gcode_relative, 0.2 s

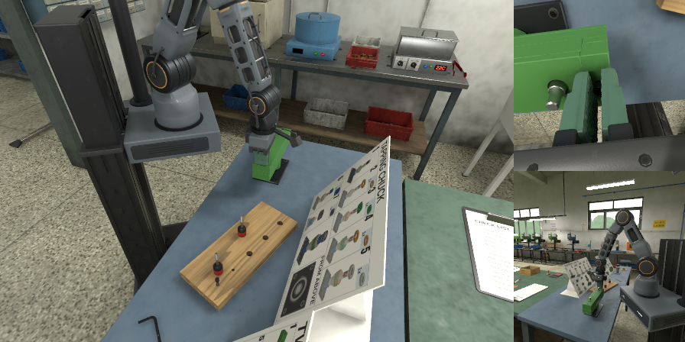R 283 -223 123, 0 0 -100, -53 -85 0, 8. Base. Camera 80 -898 645, 21 75 -63, 97 -26 1

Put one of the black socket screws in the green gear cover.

G91 G1 X0.0 Y0.1 Z0.5 A0.1 B0.0 C-24.5 S0.0
